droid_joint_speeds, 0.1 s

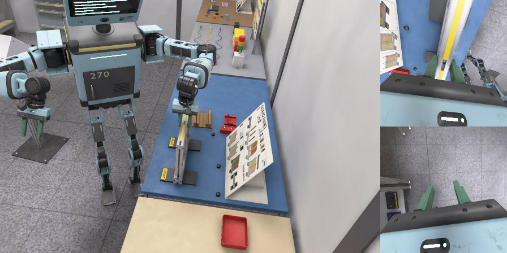R joints 96 75 -73 135 -118 102 75, 407 -386 229, 33 -34 -88, -36 -91 21, 48. L joints 117 41 -95 87 96 -90 17, 548 244 232, 0 -1 -100, -49 -87 0, 29. Torso joints 464. Base. Camera 1479 -177 1043, -70 34 -63, 39 92 6

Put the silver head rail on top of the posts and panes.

[0.00, -0.01, 0.00, -0.01, 0.00, 0.00, 0.00, 0.57, -0.01, -0.02, 0.00, -0.04, -0.01, 0.00, -0.02, 1.00, -0.001, 0.000, 0.000, 0.00]
